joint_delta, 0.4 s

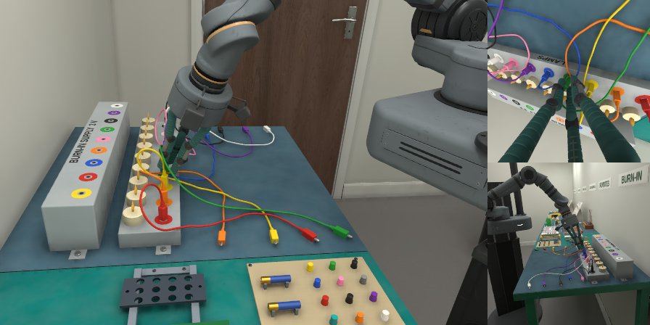R joints 30 -104 55 86 -52 35 -12, 430 386 61, 40 17 -90, -82 -36 -44, 14. Torso joints 767. Base. Camera -219 686 415, 72 -54 -44, -57 -82 6

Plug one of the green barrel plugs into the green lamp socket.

R488516516494513491492486 T499 B500500500
